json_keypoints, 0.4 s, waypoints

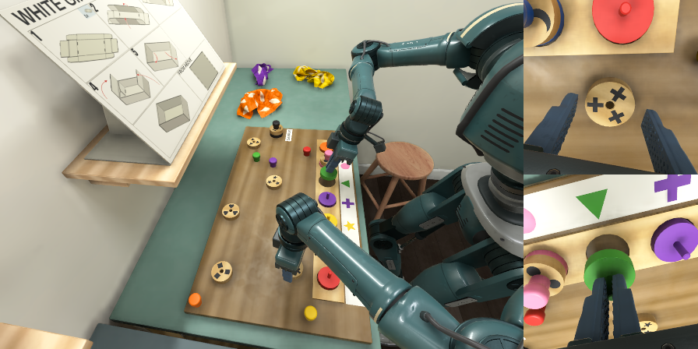R 398 -82 87, 28 1 -96, 0 100 1, 6. L 487 224 57, 1 0 -100, 26 97 0, 64. Base. Camera 482 496 658, 15 -67 -73, -99 -16 -6
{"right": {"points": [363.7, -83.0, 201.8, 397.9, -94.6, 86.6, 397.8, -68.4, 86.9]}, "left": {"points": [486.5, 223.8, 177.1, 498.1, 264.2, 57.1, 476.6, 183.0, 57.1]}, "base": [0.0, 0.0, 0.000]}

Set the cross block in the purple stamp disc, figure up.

{"right": {"points": [362.9, -83.1, 176.5, 397.0, -91.5, 61.4, 396.9, -71.5, 61.6]}, "left": {"points": [486.6, 223.7, 157.5, 498.1, 264.1, 37.6, 476.5, 182.9, 37.5]}, "base": [0.1, 0.1, 0.000]}
